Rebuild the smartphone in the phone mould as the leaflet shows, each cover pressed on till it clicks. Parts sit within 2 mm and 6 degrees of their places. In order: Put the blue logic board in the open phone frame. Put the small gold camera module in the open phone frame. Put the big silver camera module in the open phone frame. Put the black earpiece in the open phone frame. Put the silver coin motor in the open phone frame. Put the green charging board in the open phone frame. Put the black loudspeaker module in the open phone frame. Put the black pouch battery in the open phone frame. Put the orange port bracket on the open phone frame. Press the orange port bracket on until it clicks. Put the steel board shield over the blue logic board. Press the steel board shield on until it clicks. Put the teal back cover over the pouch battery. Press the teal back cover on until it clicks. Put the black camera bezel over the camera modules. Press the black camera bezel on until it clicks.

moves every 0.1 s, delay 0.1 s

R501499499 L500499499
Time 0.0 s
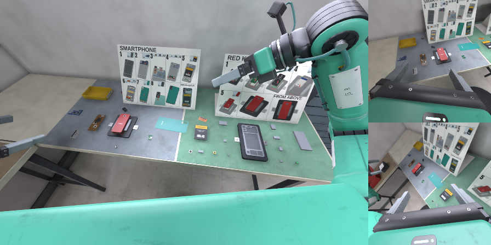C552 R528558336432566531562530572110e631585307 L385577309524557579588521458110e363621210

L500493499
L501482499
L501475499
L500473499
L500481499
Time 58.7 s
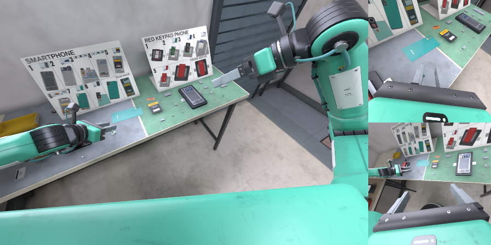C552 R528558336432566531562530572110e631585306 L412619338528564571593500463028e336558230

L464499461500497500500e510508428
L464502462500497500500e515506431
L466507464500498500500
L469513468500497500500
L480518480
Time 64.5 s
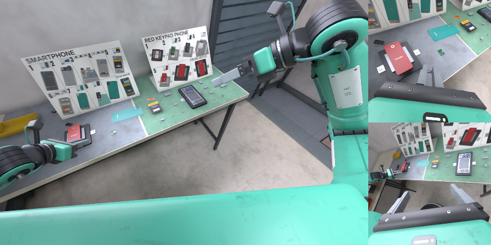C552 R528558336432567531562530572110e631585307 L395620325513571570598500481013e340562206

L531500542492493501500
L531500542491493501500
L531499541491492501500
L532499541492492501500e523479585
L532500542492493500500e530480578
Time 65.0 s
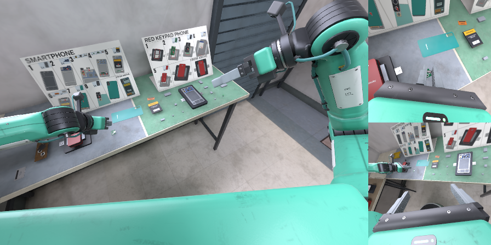C552 R528558336432567531563530572110e631585307 L412620348503581558600499495013e339551257

L531500542492494500500e532483568
L531499542492493500500e537487563
L531499541492493500500e541489558
L532499541492493499500
L532499542492493499500
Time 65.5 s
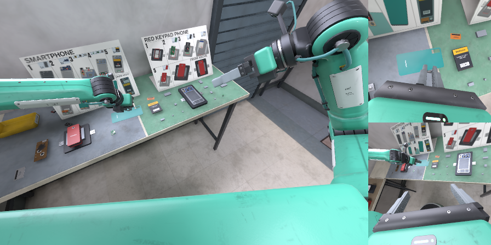C552 R528557335432567531562530572110e631585306 L429620372497590544600499509013e358542294

L533499541493493499500
L535499540496493499500
L538498538499493499500e548503536
L540498535503493500500e549502532
L542497533508493502500
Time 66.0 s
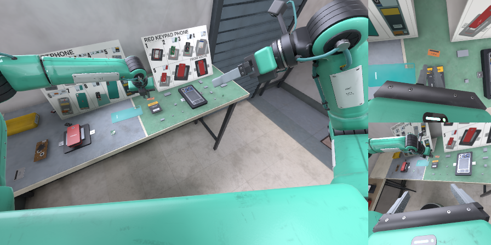C552 R528557335432567531562530572110e630585306 L449620394493593535597498522013e382542316

L544497531511493503500
L546496529513494503500
L546496527514494504500
L546496527514493505500e560505516
L546496527514493505500e565506513
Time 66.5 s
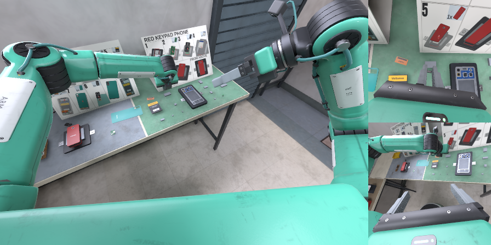C552 R527557335432567531562530572110e630585306 L474619411482584551594499535013e410544329

L547496527514493505500e566512508
L544500526514493506500
L541505525513494506500
L531512518510495505500
L515516509506496502500
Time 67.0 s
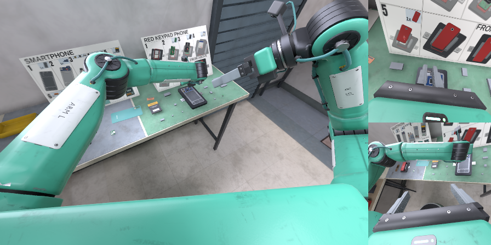C552 R527558335432566531562530572110e630585306 L499622425465568565588499548013e452555331

L503514503
L498507500
hold
L499498499501500501500
hold
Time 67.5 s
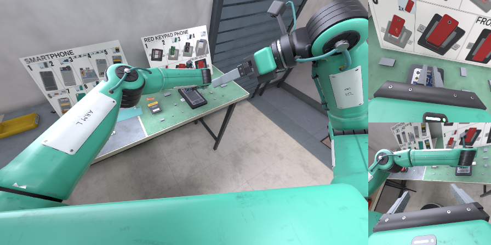C552 R527558335432566531562530572110e630585306 L501626426464566566587498549013e456559330

hold
hold
hold
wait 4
L497499498
hold
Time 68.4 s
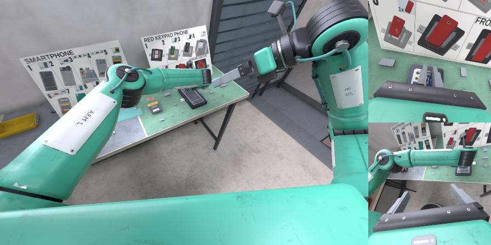C552 R527558335432566531562530572110e630585306 L501626426464565566587499549013e456559330

hold
hold
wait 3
L498503498499501500500
L497507497499501501500
L497508497
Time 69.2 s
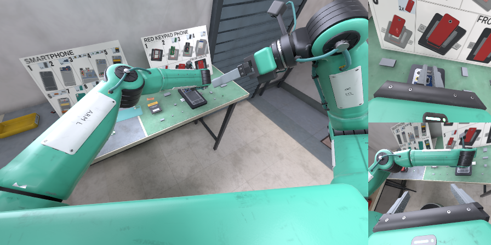C552 R527558335432566531562530572110e630585306 L500627426464566566587500548013e455559331

L498506498
L499503498
hold
hold
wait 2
L499499499500500500507
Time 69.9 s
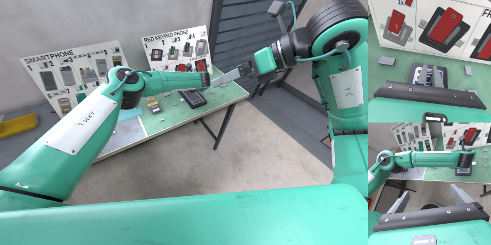C552 R527558335432566531562530572110e630585306 L499629426463565566588500548013e455561330

hold
hold
hold
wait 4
R506505510501501499460 L496485495499500500500
R513512522503501498460 L490473490498501499500
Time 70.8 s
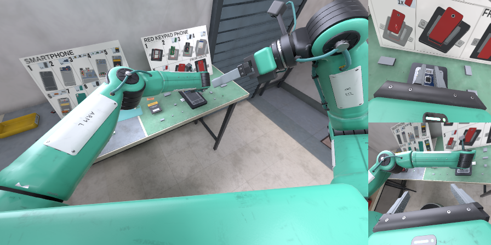C552 R527558335432566531562530572110e630585306 L499629426463566566588500548020e455561330

R519517531504502498460 L479474478496501498500
R522520537504503497460 L468482466494501497500
R523522540504503497469 L461490460492501496500
R523522540504502497500 L460496458491501496500e445480496
R524521540504503497500 L460499457491500496500e448485493
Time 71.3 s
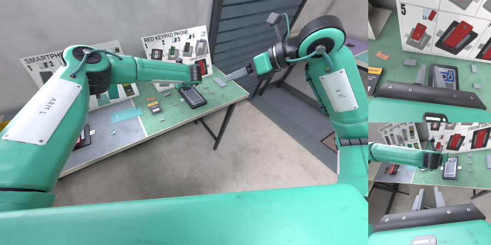C552 R538567353436567537566523571024e635590298 L488619413468572561589500546020e432547332

R525521540505503497500 L461499457491500496500e449488490
R525522540505503497500 L461500457491501496500e449491487
R524522539505503497500 L461500457491501496500e450493484
R523521539505503497500 L460499457491501496500e450495481
R522522540504503497500 L461499457491501496500e451494478
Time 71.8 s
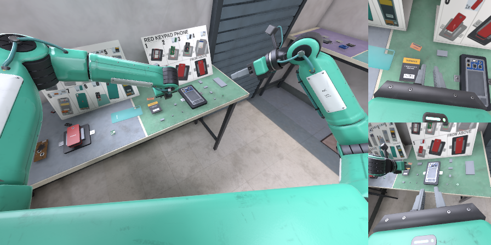C552 R552579376441567546570514570024e637594293 L467619390475583550590500544020e403539326

R519526539504503497500 L461499456491500496500
R514531536505503497500 L461499457491500496500
R507537532504503498500 L460499457491501496500
R501540529503503498500 L460499458492501497500
R495543525503503498500 L457498462495501498500e460499464
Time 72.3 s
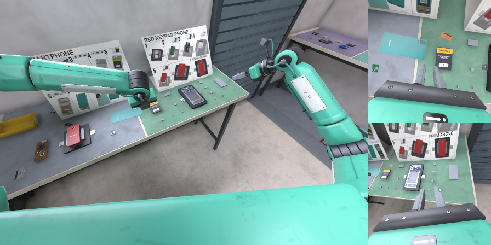C552 R561596396447566553574506567024e633599294 L447618368483591537590500543020e377537311

R490544521503502499500 L454498466e459499459
R489544518503502499500 L451497472501501501500e459503455
R489541517503502499500 L448497478504501503500e461505452
R491533513 L447496484508501504500e465509450
R493522509 L446496487510501505500e468513447
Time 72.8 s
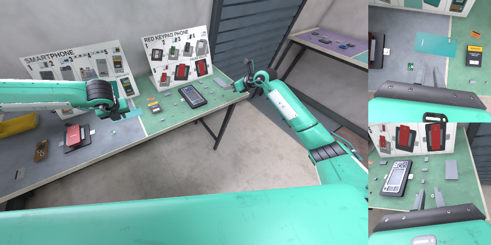C552 R558620409450565558576501565024e625609296 L422617351484592537591500541020e354538288

R497510504501501499500 L446495489511501505500e471516443
R498503500 L447494490512501505500e474524439
R500499499 L447495490512501505500e478528436
L446495490512501505500
L446494490512501505500
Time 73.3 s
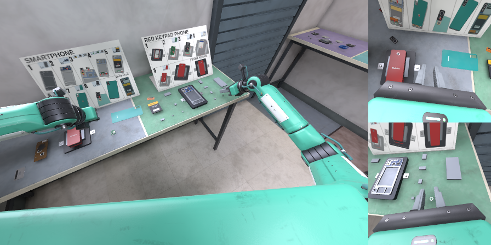C552 R556626411451564559577499564024e623611297 L392615346477580555592500539020e339549255

L448494490512501505500
L455495491510501504500
L464496493508501503500
L480497497505500502500
L494498499
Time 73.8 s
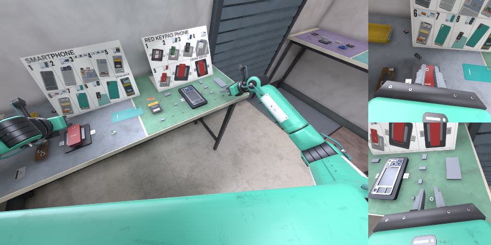C552 R556626412451564559577499564024e623611297 L366613341472566570593500537020e337559224

hold
hold
hold
hold
L502499499
R501498498
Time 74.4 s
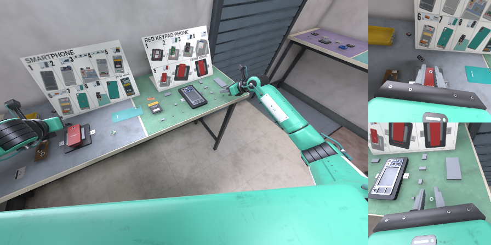C552 R556626412451564559577499564024e622611297 L364613341472565571593500537020e337559222

L502499499
hold
hold
hold
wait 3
R503504497500500501500
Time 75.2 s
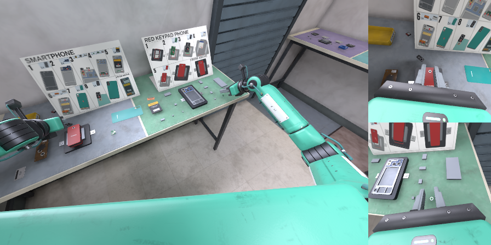C552 R556626411451564559577499564024e623611297 L365613341472565571593500537020e337559222

R505510495501500502500
R504514496
R502514497
R501512498
R501508499
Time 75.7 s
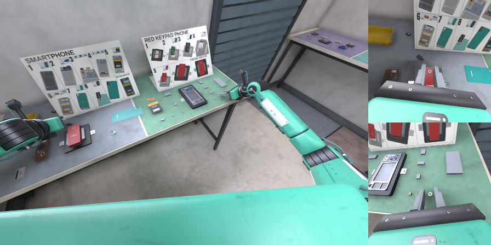C552 R558632410450563559577500564024e623613294 L365613341472565571593500537020e337559222

hold
R500501499
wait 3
R500496499
R500492499
R501492499
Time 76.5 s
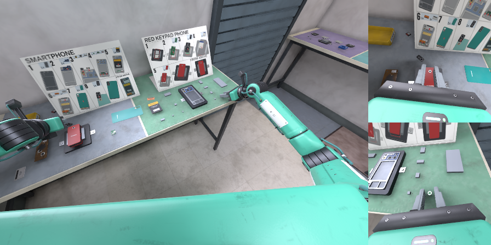C552 R558633410450563560577500564024e623614294 L365613341472565571593500537020e337559223

R501496499
hold
hold
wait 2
R500499499500500500497
hold
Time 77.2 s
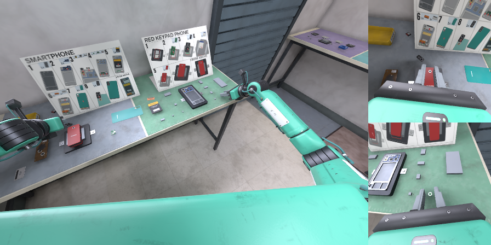C552 R558632410450563560577500564024e624613294 L365613341472565571593500537020e337559222

R501499499500500500497
hold
R501499499500500500497
hold
R500499499500500500497
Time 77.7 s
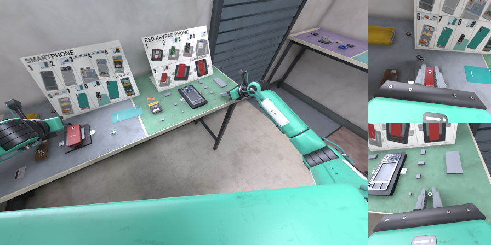C552 R558631410450563559577500564015e624613294 L365613341472565571593500537020e337559222

hold
R500499499500500500497
hold
R501499499500500500497
hold
